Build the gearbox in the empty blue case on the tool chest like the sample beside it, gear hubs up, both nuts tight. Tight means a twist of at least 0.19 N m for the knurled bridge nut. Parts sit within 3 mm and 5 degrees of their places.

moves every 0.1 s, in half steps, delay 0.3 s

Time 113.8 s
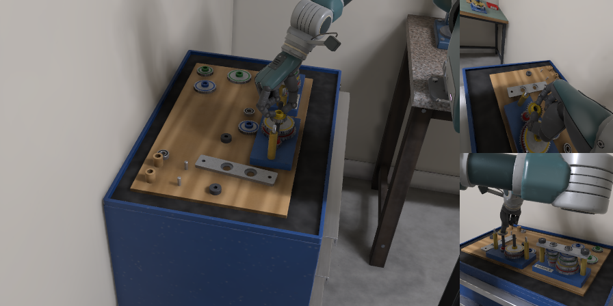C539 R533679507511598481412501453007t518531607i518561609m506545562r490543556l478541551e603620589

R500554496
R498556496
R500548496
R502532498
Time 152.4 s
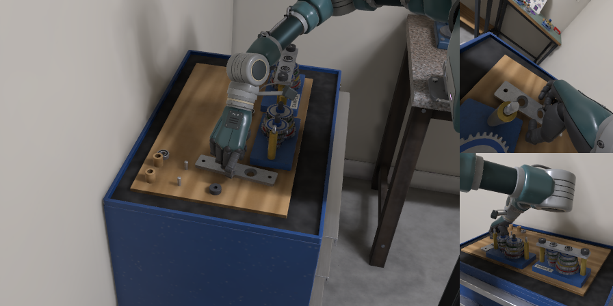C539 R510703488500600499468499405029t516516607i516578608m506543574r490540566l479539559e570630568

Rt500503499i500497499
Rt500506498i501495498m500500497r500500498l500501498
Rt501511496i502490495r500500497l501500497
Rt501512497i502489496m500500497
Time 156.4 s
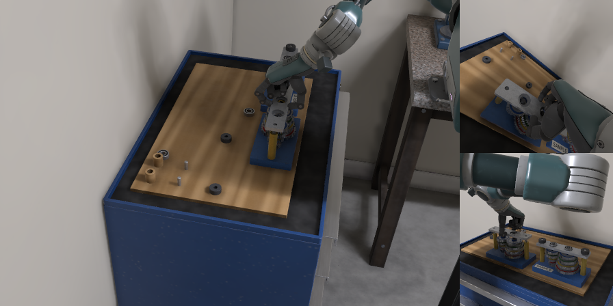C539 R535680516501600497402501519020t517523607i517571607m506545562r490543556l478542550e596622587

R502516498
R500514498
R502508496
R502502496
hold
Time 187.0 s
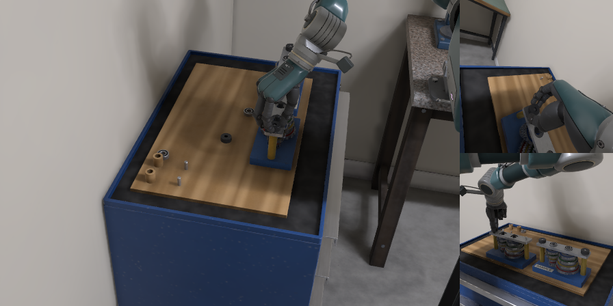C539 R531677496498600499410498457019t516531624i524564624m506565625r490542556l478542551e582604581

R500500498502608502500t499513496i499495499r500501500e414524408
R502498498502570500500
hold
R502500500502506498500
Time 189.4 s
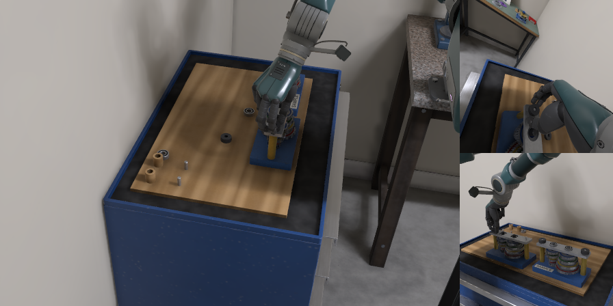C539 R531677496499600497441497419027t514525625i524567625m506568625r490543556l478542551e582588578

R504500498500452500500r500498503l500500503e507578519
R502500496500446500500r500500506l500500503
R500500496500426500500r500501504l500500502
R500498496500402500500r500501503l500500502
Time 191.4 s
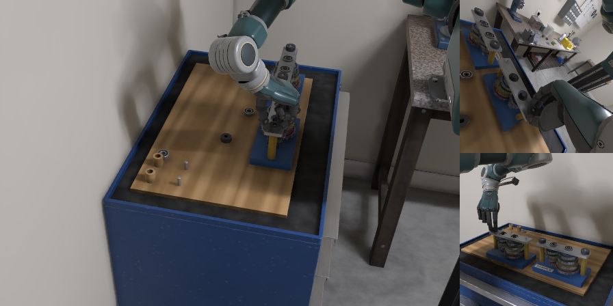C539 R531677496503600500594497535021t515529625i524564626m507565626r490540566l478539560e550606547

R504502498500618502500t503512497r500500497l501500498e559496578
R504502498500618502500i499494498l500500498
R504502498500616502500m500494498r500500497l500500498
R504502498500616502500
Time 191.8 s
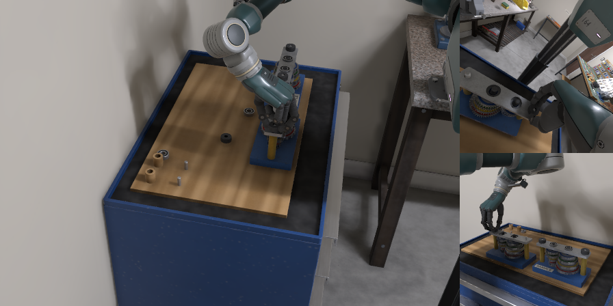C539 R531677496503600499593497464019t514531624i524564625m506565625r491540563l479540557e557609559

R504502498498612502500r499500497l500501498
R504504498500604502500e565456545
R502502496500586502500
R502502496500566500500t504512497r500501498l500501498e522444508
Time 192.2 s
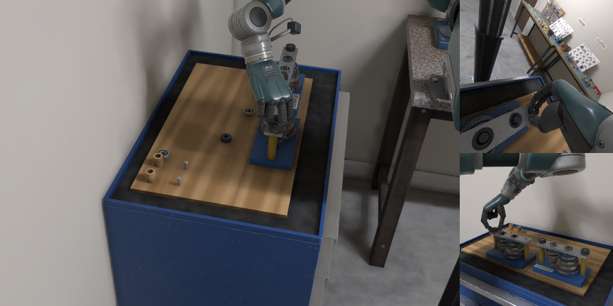C539 R531677496501600498536498407019t514531624i524564625m506565625r491540560l479540554e572607574

R502502498498552500500
R502502498500548502500
R504502498500548502500t502512497r500502499e508470499
R504502496500548500500e512504507
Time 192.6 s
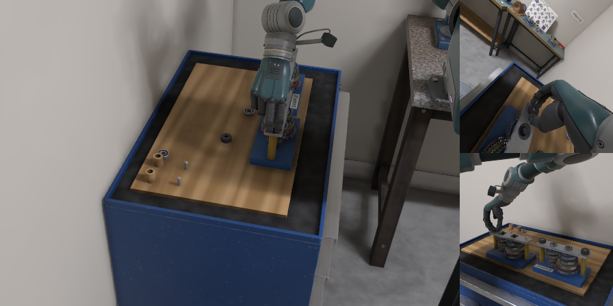C539 R531677496500600497475497403019t515531624i524564625m506565625r490540558l478541553e581598580

R504502496500550500500e519540519
R504502496502552500500
R502502496502552502500
R502502494502558502500
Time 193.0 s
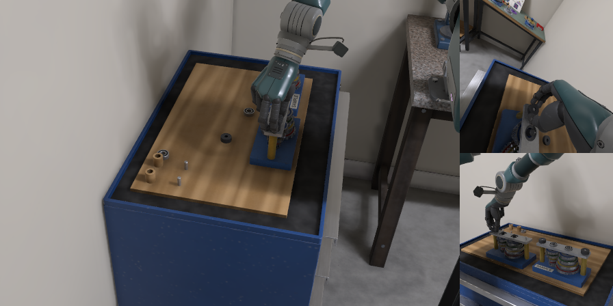C539 R531677496499600497444497417019t515531624i524564625m506564625r490542556l478542551e583592580

R502502494500576502500
R500502494500594502500e454548475
R500502494500608502500
R500500494502614502500e405536427
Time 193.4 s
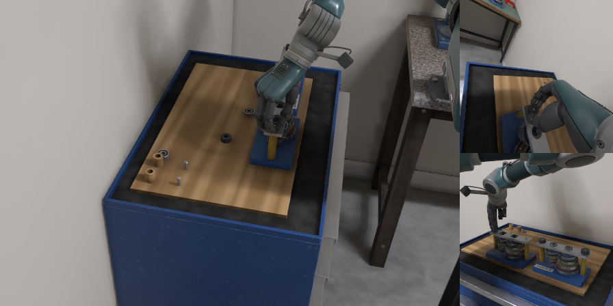C539 R531677496498600498421497439019t515531624i524564625m506564625r490542556l478542551e584602582

R498500496502616502500
R498500496502608502500e414526408
R500500496502572502500
hold
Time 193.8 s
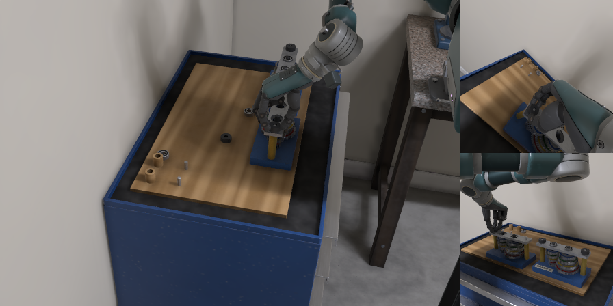C539 R531677496498600499401498513019t515530624i524564625m506564625r490542556l478542551e571611573

hold
hold
R500500498502490500500t502510497i499496499m500496498
R500500498502472500500t501503500i500499500m500499500
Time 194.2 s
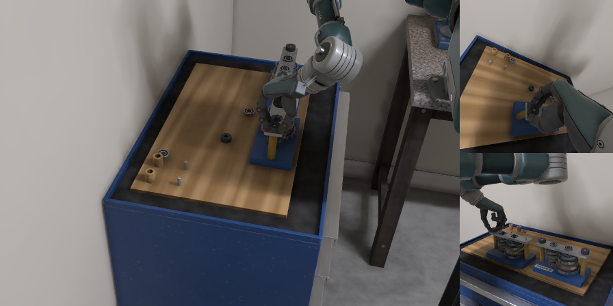C539 R531677496497600501420497561019t514530624i524563625m506564625r490543556l478542551e559615561

R502500498500438498500t500499500i500501500m500501500e543472549
R502500500500408498500i500501500m500502500
R504500500500390500500t499499500i500502500m500502500e594458585
R504498500500388500500t499499500i500503500m500503500
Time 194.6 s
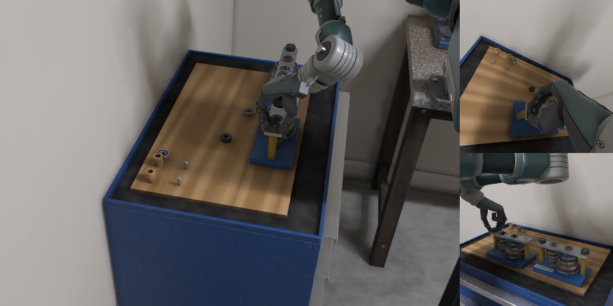C539 R531677496497600501416497553019t515529624i524564625m506564625r490543556l478542551e560614563

R504498498500394500500t499498500m500502500
R502500498498400500500m500501500e563456538
R500498496498416500500
R498496498498440500500
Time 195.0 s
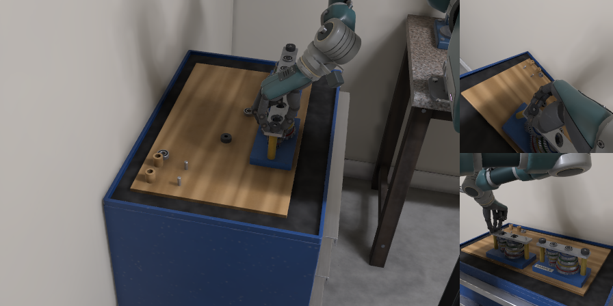C539 R531677496498600500401498485024t515527625i524566625m506567625r490543556l478542551e576606578

R500498498498454500500e499450490
R502500498498460500500r500499502l500499501
R502498498500462500500r500499504
R502500500500462500500
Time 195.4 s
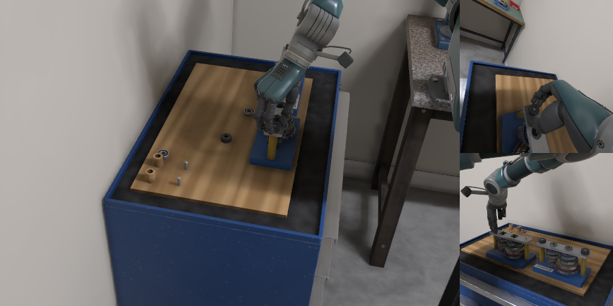C539 R531677496498600499423498436027t514526625i524567625m506568625r490543556l478542551e584597581

R500500498502458500500m500501500r500500503l500500502e496512502
R502500496500454500500t501500499i500501500r500500503l501499505e507562519
R504500496500452500500e508582523
R504500498500450500500t501500500l501499504e503576514
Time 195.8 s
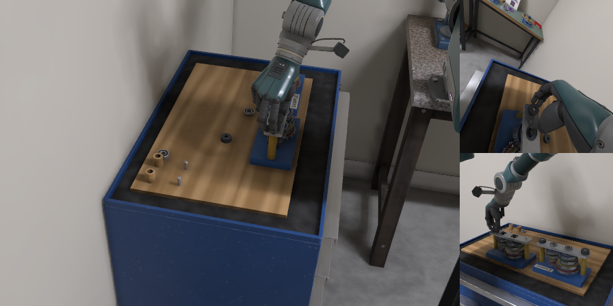C539 R531677497499600497448497415027t514526625i524567625m506568625r490541559l478541552e581587577

R502500496500444500500r500500502
R500500494500420498500l500500502
R500498494500398500500r500500502
R500498496498388500500r500500502
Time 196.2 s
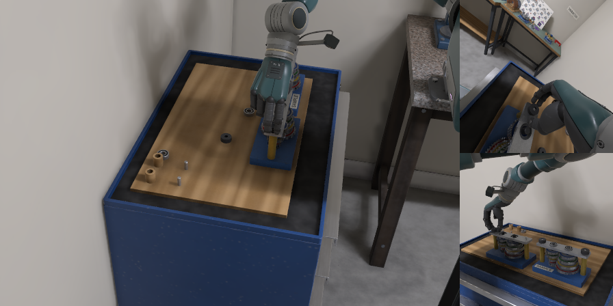C539 R531677497499600497478497402028t515526624i524568625m506568625r490541562l479540557e582600581

R500498498500388500500l500500501e424516435
R500498498502388498500r500499501
R502498496502386500500r500499501e425496419
R502500496502386500500e434488417
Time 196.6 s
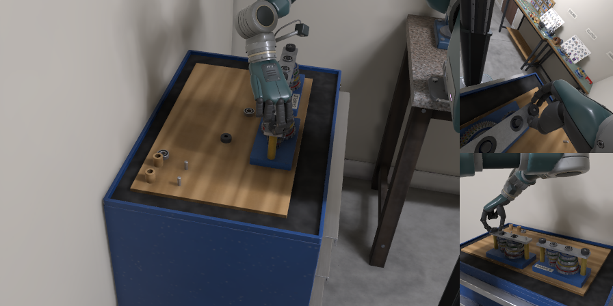C539 R531677496501600497533497406028t515526625i524568625m506569625r490541564l479539559e571609574

R500498498502386500500e443480420
R500498500504388500500
R500498500504398500500t500504500i500498501m500497501e466482440
R500500498502428500500t500505500i500497501m500496501
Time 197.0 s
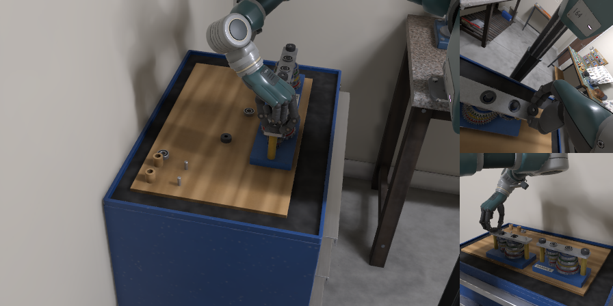C539 R531677496503600497595496469028t515526625i524568625m506569625r490540566l478539560e557608558

R500500498502462502500t500505500i500496500m500496500
R502500500502496502500t500505500i500494500m500494500
R502500500502528502500t500503499i499497499m500498499
R502500500500568500500t501509497i499496499m500496498r500500498l501500498e518510533
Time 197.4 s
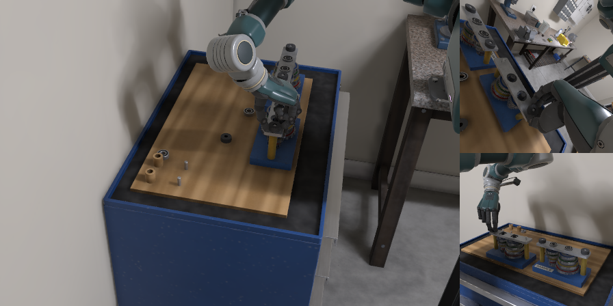C539 R531677496504600500593497536024t515528625i524567626m506566626r490540566l478539560e549605546

R502502500500600500500t502514495i499495498m500494497r500500497
R502502500500614500500l501500497e541510569
R504500500500616502500m500493498r500500497
R504500498500616502500i499494499r500500497l500500498e561502580
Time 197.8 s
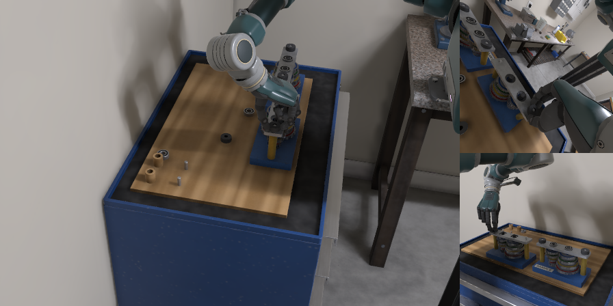C539 R531677496503600500598497519020t514529625i524564625m506565626r490540566l479539559e551606549

R504502498500616502500t503512497l500500498
R504502498500616500500t503513497r500500497l500500498
R504502498500616502500
R504502498500610502500r500501497l500501498
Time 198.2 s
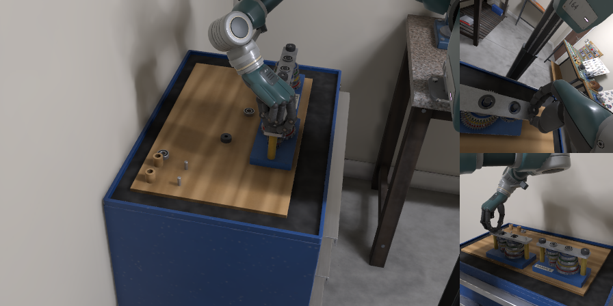C539 R531677496502600498581497442019t514530624i524564625m506565625r490540562l479540556e561607564

R504502498500602502500e561454540
R502502498500582502500
R502502498500564502500t503512497i499494498r499501498l500501498e522442508
R502502498500552502500
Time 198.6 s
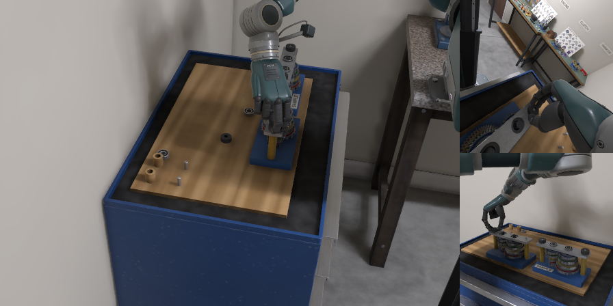C539 R531677496501600497514497401019t514531624i524564626m506565626r491540559l479540554e577607578

R502502498500548502500
R504502498500548500500t502511497r500502499l500501499e510484503
R504502496500548500500t502512496e515524511
R504502496500552500500
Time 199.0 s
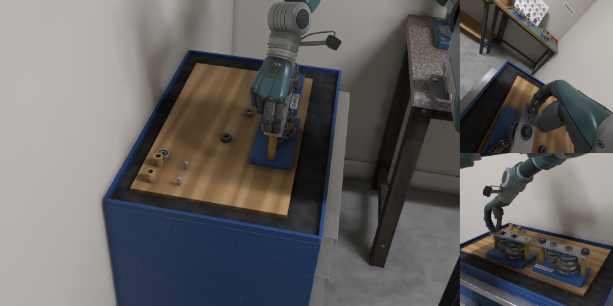C539 R531677496499600497464497407019t516531624i524564626m506564626r490542557l478541552e582595580

R504502496500554500500
R502502496502554502500
R502502496502566500500
R502502496502584500500
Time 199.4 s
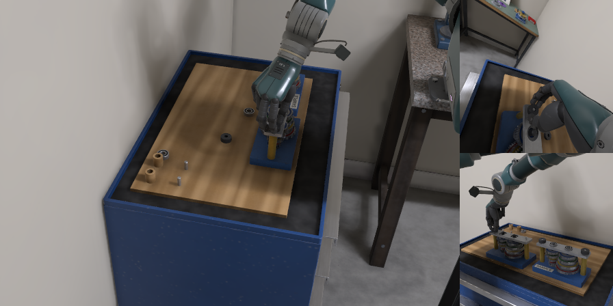C539 R531677496499600497435497424018t516531624i524564625m506564625r490543556l478542551e585596582

R500500494500600502500e440544464
R500500494500610502500
R500500496502616502500e403538423
R500500496502616500500
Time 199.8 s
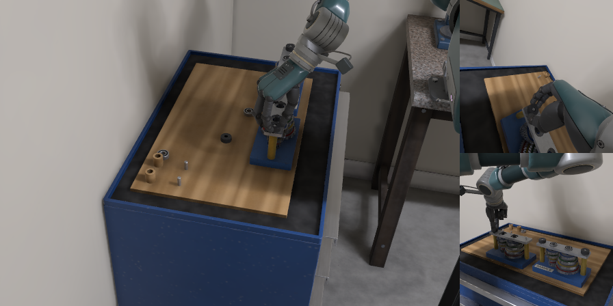C539 R531677496498600498407498463019t516530624i525564625m506564625r490543556l478542551e582606581

R500500494504596500500e423522419
R502500496504552500500
hold
hold
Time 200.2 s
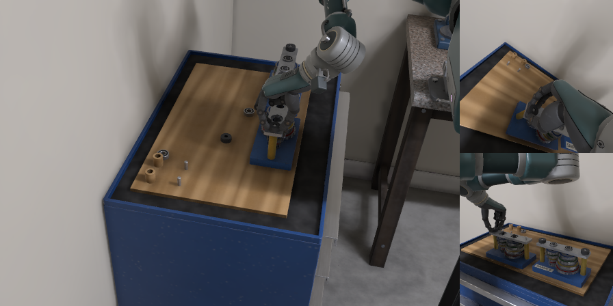C539 R531677496497600500409498541019t515529624i524563625m506563625r490543556l478542551e564614567

hold
R500500496500500500500t503512497i499496499m500495498
Rt502508498i499498499m500497498
R502500498500490500500t501503500i500499500m500499500
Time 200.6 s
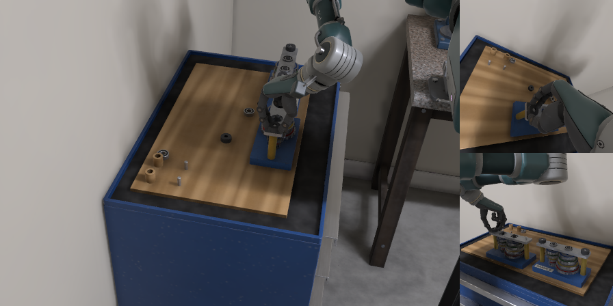C539 R531677496497600501420497560019t515529624i524563625m506563625r490543556l478542551e559615561

R502500498500476500500t500499500i500501500m500501500
R502500498500444498500t500499500
R502500498500410498500t500498500i500502500m500502500e569462573
R504498500500392500500t500498500i500503500m500502500
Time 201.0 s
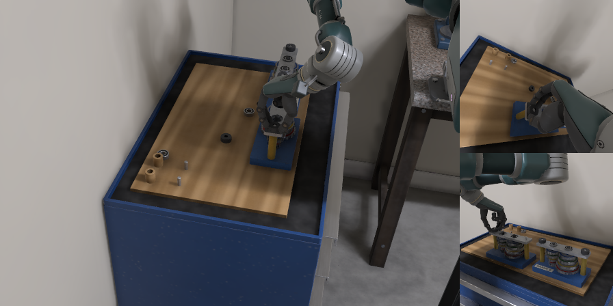C539 R531677496497600501419497559020t515529624i524564625m506564625r490543556l478542551e559615561

R504498500500388500500t500498500m500503500e599462579
R504500500500392500500m500502500
R502500498500398500500i500502500m500502500r500498504l500498503e563454538
R500498496498416500500i500501500
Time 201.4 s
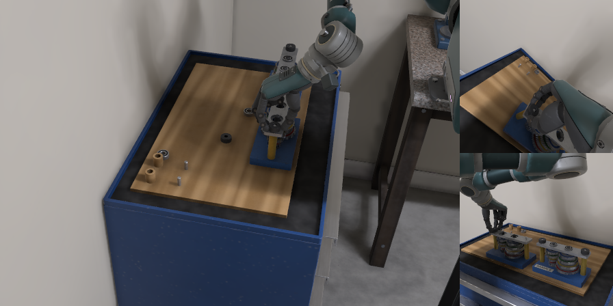C539 R531677496498600500400498507024t516527624i524566625m506566626r490543556l478542551e571609574

R498496496498438500500l501499503e510444499
R500498498498452500500r500499503l501499502
R502498500498458500500r500498503l501498503
R502500500500458500500r500498503
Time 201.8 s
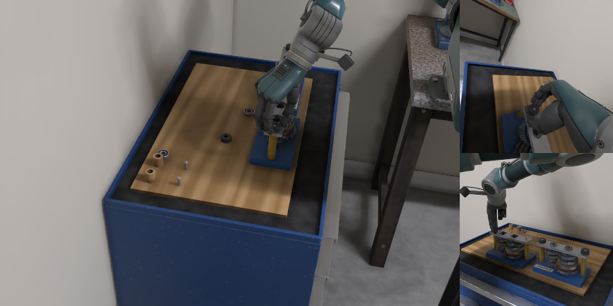C539 R531677496498600499423498436028t515525624i524568625m506569626r490541559l478540553e584600582

R500498500502458500500r500499503l501499503e487472485
R500500496502456500500i499500500e498522506
R502500494500452498500r500500502e505564518
R504502498498448498500l500500501e507578519
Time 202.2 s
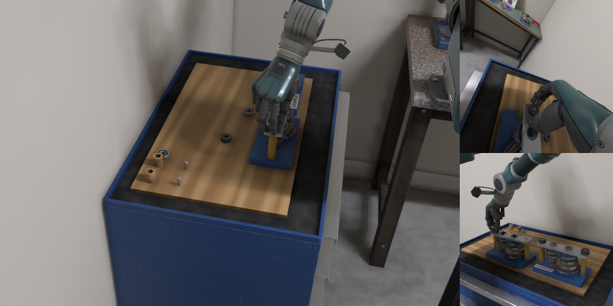C539 R531677497498600498446497416028t515525624i524568625m506569626r490539562l479538556e582589579

R504500498498448500500r500501502l500500501e501574510
R502498496500434500500
R500498496502410500500l500501501
R500500494500392498500
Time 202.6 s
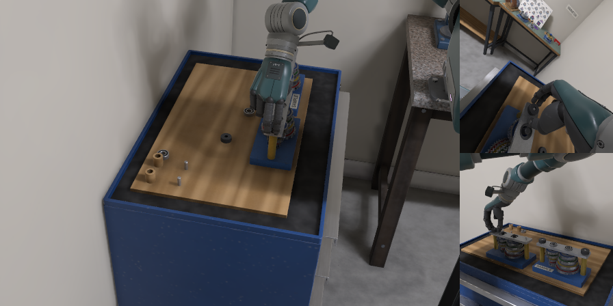C539 R531677497500600497477497403028t515525624i523568625m506569626r490539565l479538558e582598580

R500500494500388498500e426524441
R500498496500386500500
R500496498500386500500e423498423
R502498498502386500500
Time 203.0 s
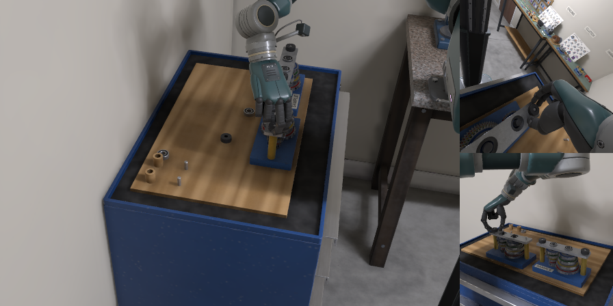C539 R531677496502600497541497409028t515525624i523568625m506569626r490540566l479539559e574608576

R500498498502388500500e436482415
R500500498502388500500
R500498498504388500500m500499500e459480431
R502500498504408500500t499504500i500495500m500494500
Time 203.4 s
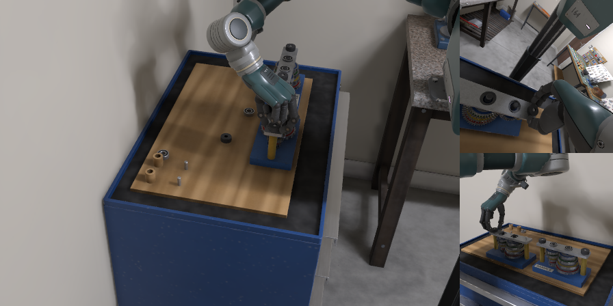C539 R531677496503600497590496457028t515525624i523568625m506569626r490540566l479539559e559609561

R500498498502440500500
R500500500502478500500t500504500i500495500m500494500
R500500500502508502500t500504500i500499500m500499500
R500500500502544502500t501505499i500497499m500497498e509500517
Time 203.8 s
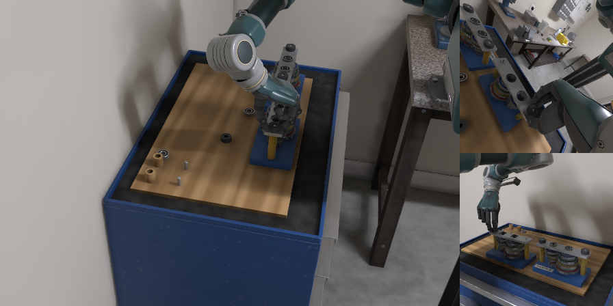C539 R531677496503600500593497536024t515527624i523566625m506566626r490540566l479539559e550606547

R500502500500582502500t502513497i499494498m500493497r500500497l500500498
R502502500500608502500t503519494i499490497m499489495e534510562
R504500500500616502500r500500497l501500497
R504502500500616502500t503519494i499490497m499488495r500500497e557506580
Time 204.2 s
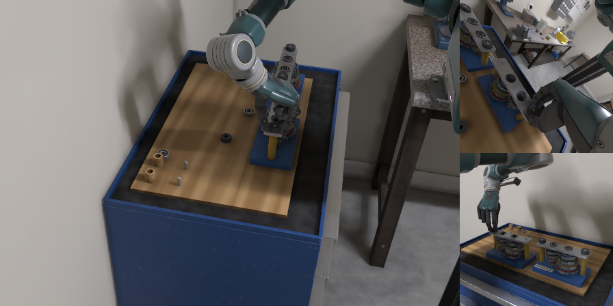C539 R531677496503600501598497521021t514529624i524564625m506565626r490540566l479539559e550606547

R504502498500616502500r500500497l501501498
R504502498500618502500r500500497l501500498e575498581
R504502498498618500500r500500497l500500498
R502502498498614502500e580482564
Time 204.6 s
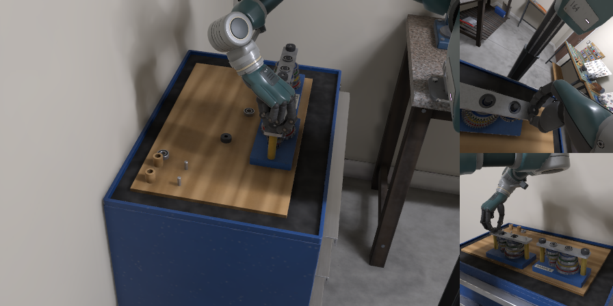C539 R531677496502600499583497444018t515530624i524563625m505564625r490540562l479539556e559608561

R502502498500608502500i498491497m500489496r500501497l500500498
R502502498500596502500e554464534
R502502498500576502500e535454518
R502502498500558502500i498490497r499501498l500501499e518450505
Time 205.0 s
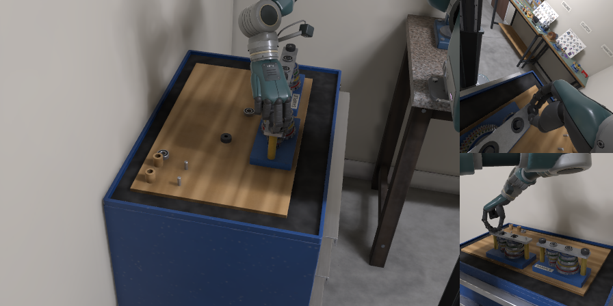C539 R531677496501600497516497401018t515530624i524563625m505564625r491540559l479540554e574606576

R502502500500552502500
R502502500500550500500e512474503
R504502498500550500500t501518494r500502499l500501499
R504502498500550500500
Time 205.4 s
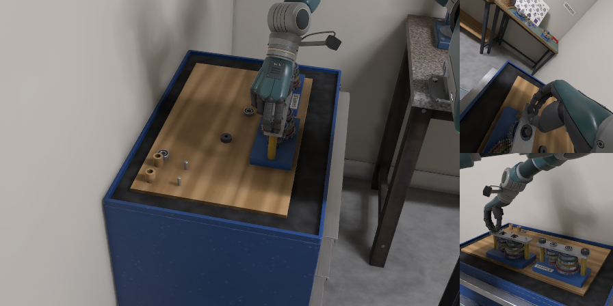C539 R531677496499600497469497405018t516530624i524563625m506563625r490541557l479540553e582597580

R504502498500552502500
R502502498502552502500
R502502496502558500500
R502502496502576500500
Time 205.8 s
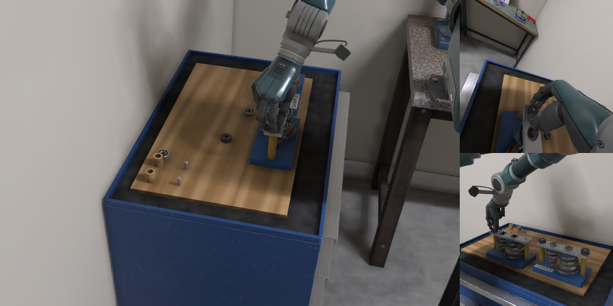C539 R531677496499600497434497425018t516530624i524563625m506563625r490543556l478541551e584594581

R502502496502594502500e454546475
R500502496500606502500
R500500496500612502500e409534430
R500500498502616502500
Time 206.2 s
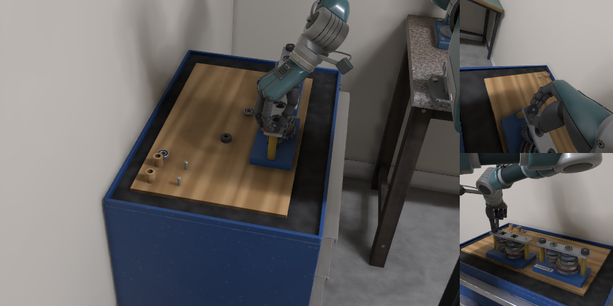C539 R531677496498600499407498463018t515530624i524563625m506563625r490543556l478541551e583604582

R500500498504612500500e410530408
R502500498502574500500t504518495i498493498m500491497
R504500498502532500500t506520494i498492498m500490496
Rt509520494i498493498
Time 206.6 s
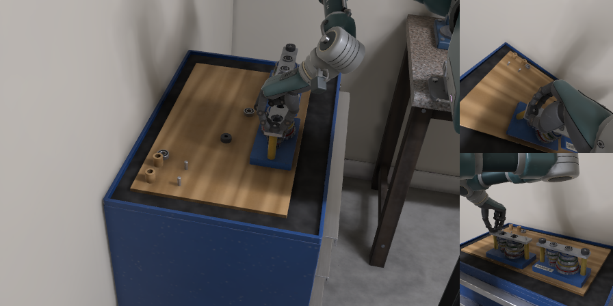C539 R531677496497600500409498540018t512530624i524562625m506563625r490543556l478541551e566612569

hold
R502500498502498500500t507516496i498494498m500491497
R502500498502490500500t502506499i499497499m500497499
R502498498500480500500t499500500i500501500m500501500e511482515
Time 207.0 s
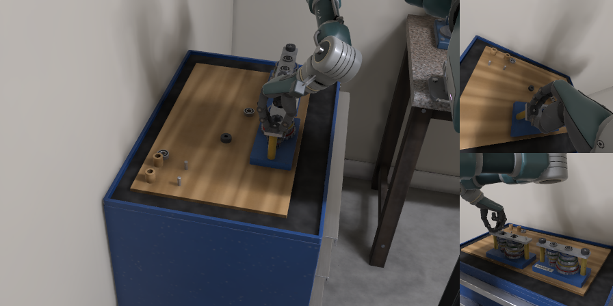C539 R531677496498600501421498561018t510530624i524561625m506563626r490543556l478541551e559615561

R504498500498472502500t499499500m500501500
R504500500494468506500t499499500i500502500m500502500
R504502500487456509500t499498500i500502500m500503500
R504502500481444511500t500496500i500506500m500505500r500499501l500500501
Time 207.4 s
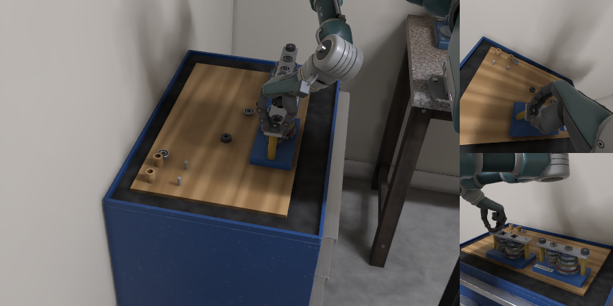C539 R531677496497600501415497553020t511528624i524563625m506564626r490543556l478541551e560613562

R504500500479438511500t503495500i500505500r500498504
R504500500479438509500t504498500l501498505e603490573
R502500498481450507500t504500500r500498506l500499503
R500500498486464505500r500500504l501497504
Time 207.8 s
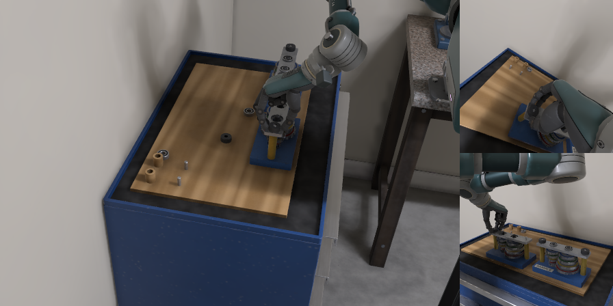C539 R531677496492599489403495523027t510525624i524567625m506568626r490543556l478541552e571612573

R500500496492480503500m500500499r500500503l501498503
Rt501500500r500500502
Rr500500502
Rr500500502l500501501
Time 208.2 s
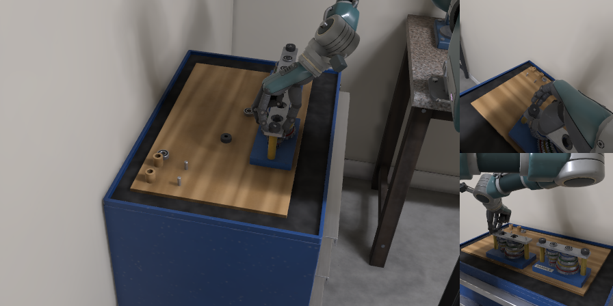C539 R531677496493597477401491493030t514524624i524569625m506570626r490541562l478540555e587610584

Rr500500502
Rl500501501
Rl500500501
Rl500500501
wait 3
R502498498t500503500i500497500m500498500
Rt500508500i500491500m500492500
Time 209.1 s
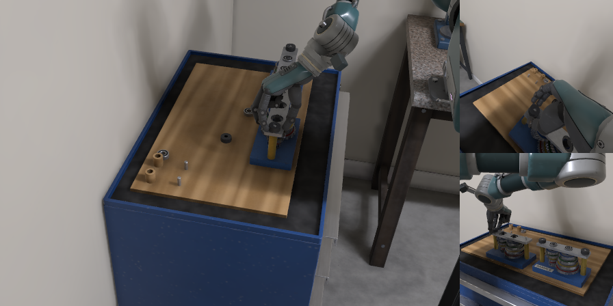C539 R531677496493597475401491490030t515524624i524569625m506570625r490541566l479539559e589610585

Rt500512500i500488500m500489500
Rt500504500i500499500m500497500
Rt501512496i498496497m500496497r500500499l500500499
Rt503528488i497489494m499489493r500500497l501501498
Rt505540479i497480492m499481490l501500497
R500498498500500500500t505536482i497482493m499483492r500500497l501501497
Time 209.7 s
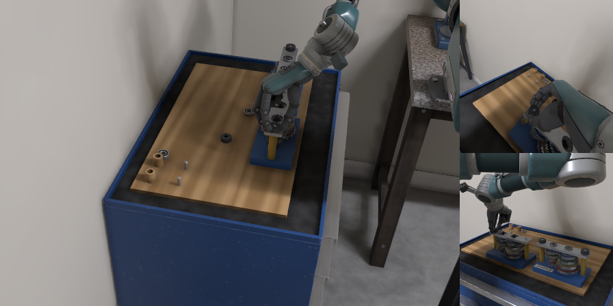C539 R531677496493597475401491490020t515529625i525562626m506564626r490541566l479539559e589610585

Rt504530487i498486495m500485494r500500497
Rt504532486i497485495m500484494l500500498
R500500500500504500500t504536483i497483494m500482492r500500497l500500498
R502500498500530500500t504535483i497484494m500483492l500500498e479512487
